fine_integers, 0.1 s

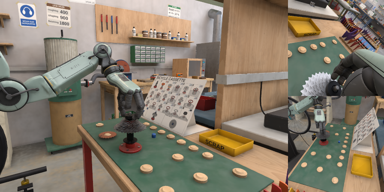R 596 62 144, 0 0 -100, 62 -78 0, 45, tips 19 24 148, 32 89 150, 8 88 150, -14 50 70. Base. Camera 456 -625 340, 27 95 -18, 96 -28 0
59586,6164,14437,29638,10350,-84,4518,1940,2439,14848,3165,8885,15012,823,8850,14983,-1356,5025,6987,0,0,0

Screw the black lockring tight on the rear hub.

59539,5988,14428,27445,15370,1,4789,1969,2298,14847,3069,8928,15010,823,8949,14983,-1356,4825,7787,0,0,-3
